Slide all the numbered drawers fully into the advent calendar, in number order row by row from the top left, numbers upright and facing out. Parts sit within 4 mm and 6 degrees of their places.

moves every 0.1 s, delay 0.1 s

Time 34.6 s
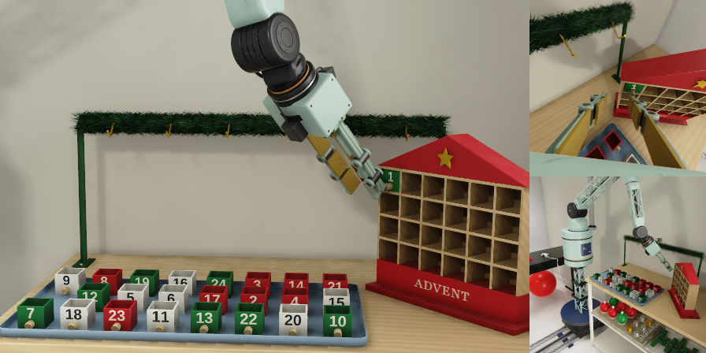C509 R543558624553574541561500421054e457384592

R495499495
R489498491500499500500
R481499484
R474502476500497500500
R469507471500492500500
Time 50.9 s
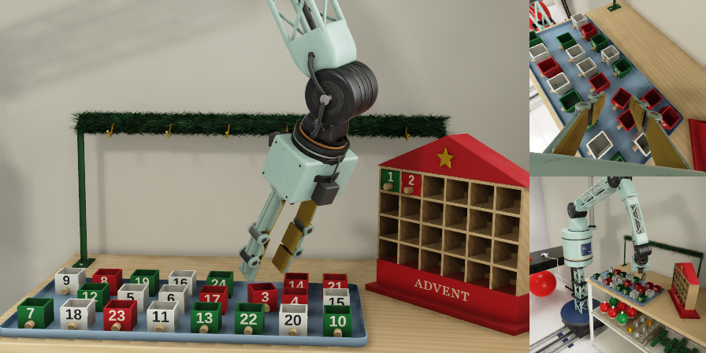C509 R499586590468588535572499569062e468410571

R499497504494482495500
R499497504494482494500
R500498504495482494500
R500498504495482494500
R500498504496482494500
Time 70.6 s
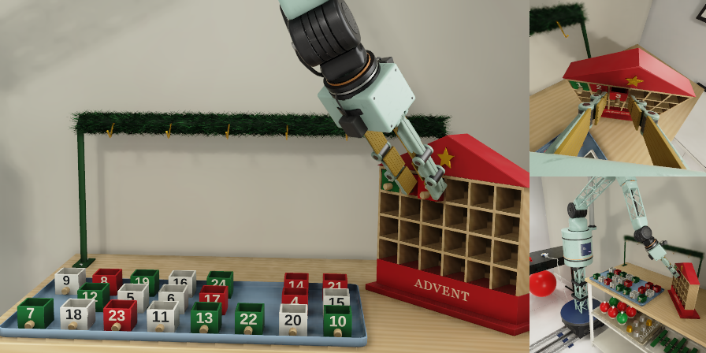C509 R563553597553574541561500421054e458390574

R483506501
R481509506
R485512510500500501500
R490511510
R498506509
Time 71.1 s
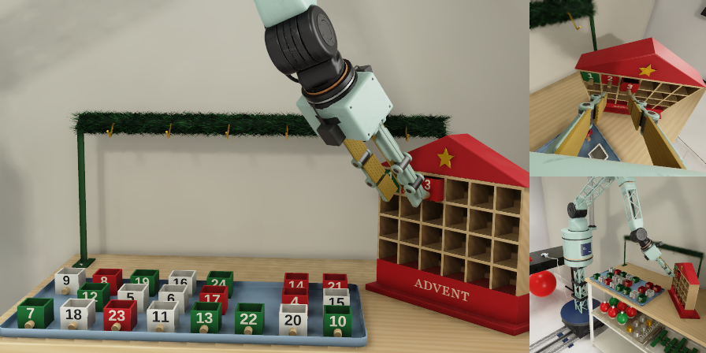C509 R555558600553574541561500421054e458390575

R505501507
R507499506
R506500505
R505499504
R504499503
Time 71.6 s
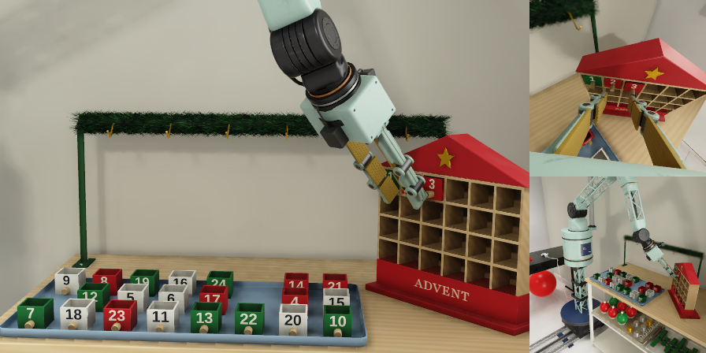C509 R558558603553574541561500421054e459391577

hold
R501500501
hold
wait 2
R495499496
R489499491
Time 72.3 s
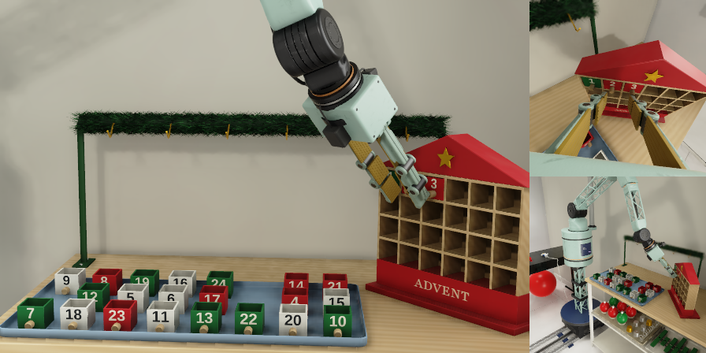C509 R559558604553574541561500421054e459390577

R480499484500499500500
R473502480500497500500
R470507478500492500500
R470512480501487501500
R472516481501483501500
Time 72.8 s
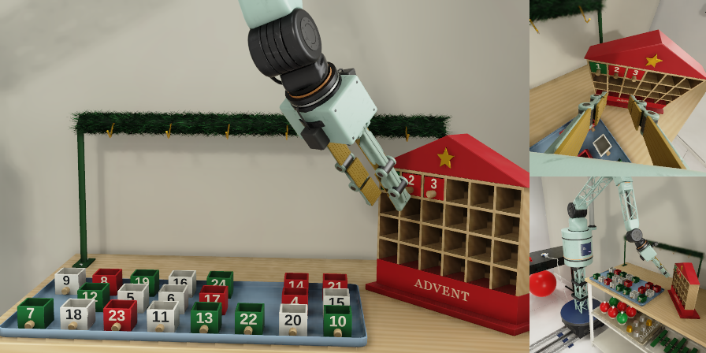C509 R546559594551574544567499426054e456389566

R471517481501481501500
R471518482501481501500
R472520482500481502500
R472521483500481502500
R473520483500481501500
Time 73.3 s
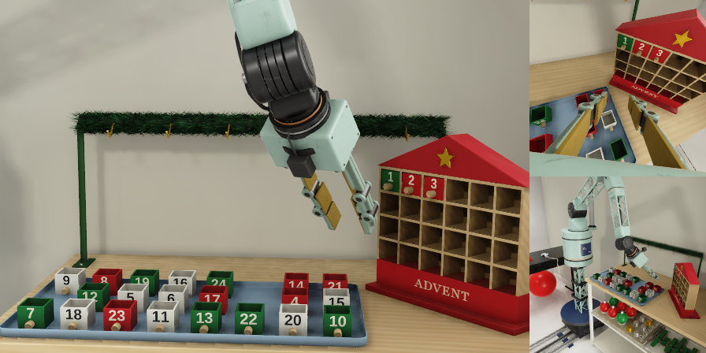C509 R531568585533574558587499452054e457399551

R473521484500481501500
R473522485500481501500
R474523486500482501500
R477523487500484501500
R480523490500489501500
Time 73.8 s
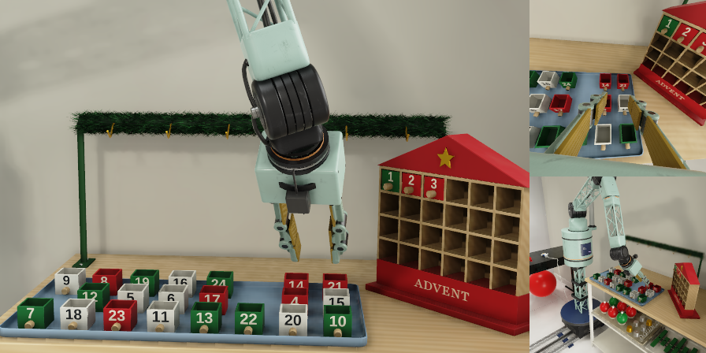C509 R516580577512574566599499483054e459412540

R484523495499494501500
R491518499499497501500
R497512501
R500506501
hold
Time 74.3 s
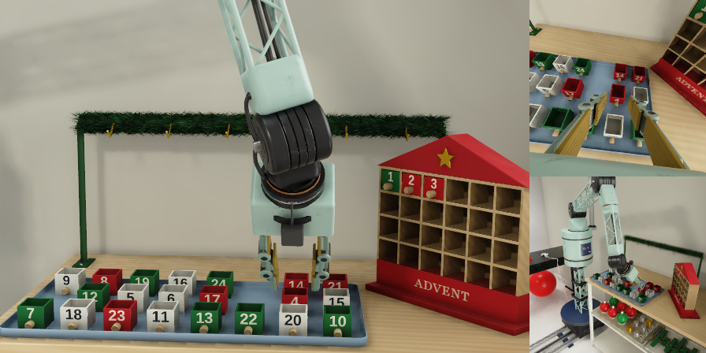C509 R510589575505574567600500492054e461419538

hold
hold
R500506502
R500512505
R500518507
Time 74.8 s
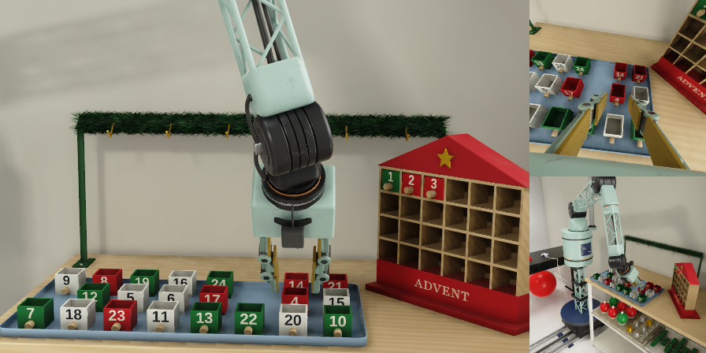C509 R510591576505574567600500492054e462421539

R500520508
R500518507
R501514506
R500509503
R500506501
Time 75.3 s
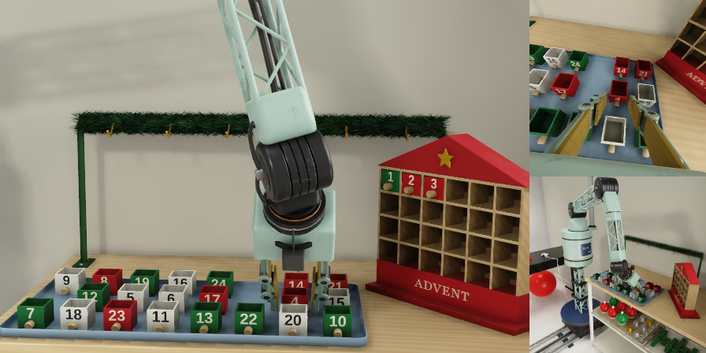C509 R511600580505574567600501492054e465428540

R500502500
hold
hold
R500500500500500500460
R500500500500500500460
R500500500500500500460
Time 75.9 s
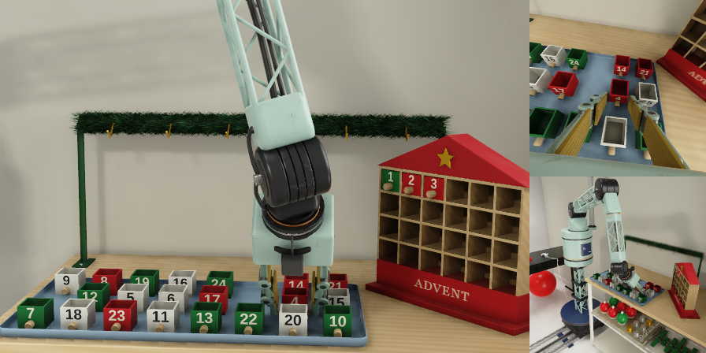C509 R511601580505574567600500492054e465428540

hold
R500500500500500500460
R500500500500500500490
R500500500500500500490
R500500500500500500490
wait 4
R500493499
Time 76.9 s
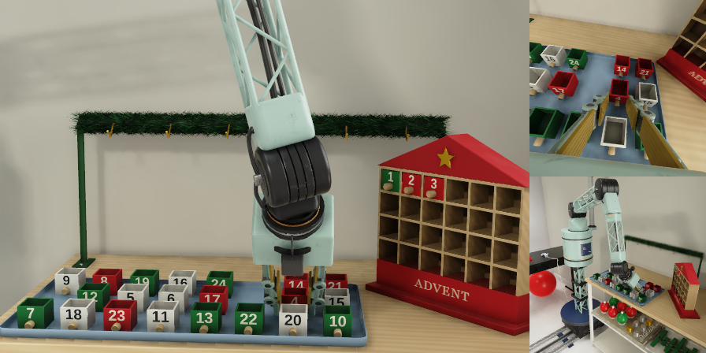C509 R511601580505574567600500492042e465428540

R500485497
R500474494
R501468493
R508462493501502500500
R515460494502506500500
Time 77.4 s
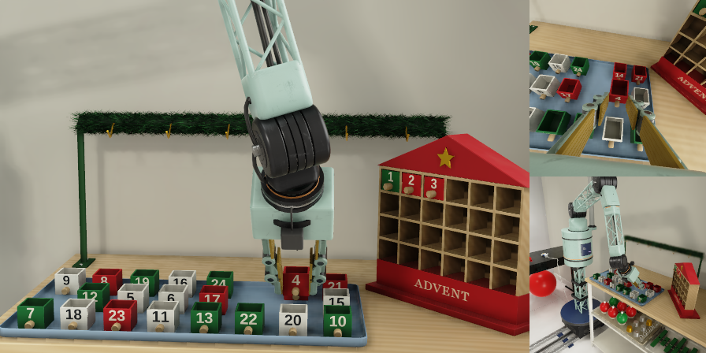C509 R512586577508575566599499490042e461416540

R521465496502510500500
R526471498503514499500
R529476499504517499500
R531478498504518498500
R533479499503519497500
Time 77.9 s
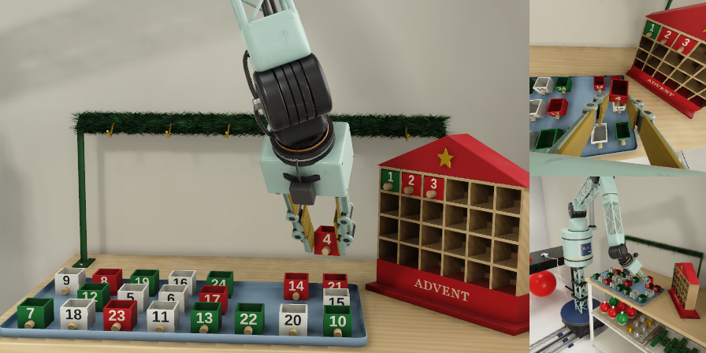C509 R526570575525572565593500465042e456404541

R534480500503519497500
R534481500502519498500
R535482500502519498500
R535483502502519497500
R534483503502518497500
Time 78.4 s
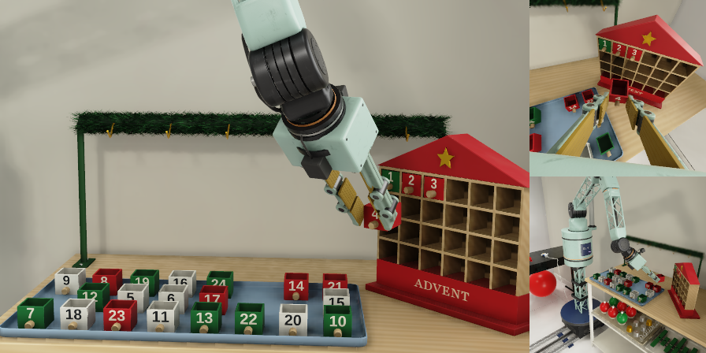C509 R545560575547568556576500435042e455397547

R535486505502517497500
R535488507501514498500
R531492510500509498500
R525496512500505499500
R518500510
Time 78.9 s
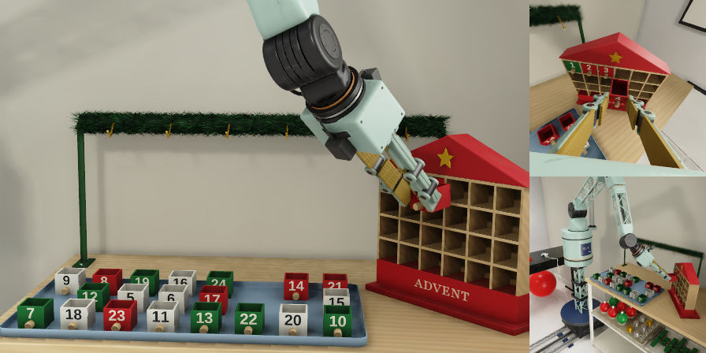C509 R561555579558566547562501422042e457395557

R511501507
R505500503
R501500501
R500501501500500499500
hold
